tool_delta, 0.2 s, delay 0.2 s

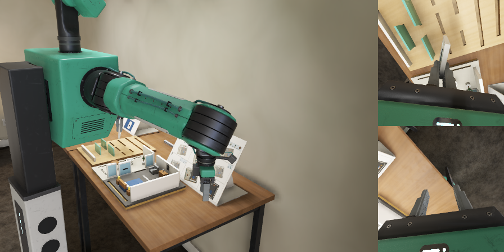R 76 603 988, 0 100 0, 10 0 -99, 52. L -360 597 1607, -7 100 -5, 99 7 8, 7. Base. Camera 757, 1 33 94, 100 -3 0

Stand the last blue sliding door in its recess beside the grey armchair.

R500500500 L414540492506499534493 B500500500
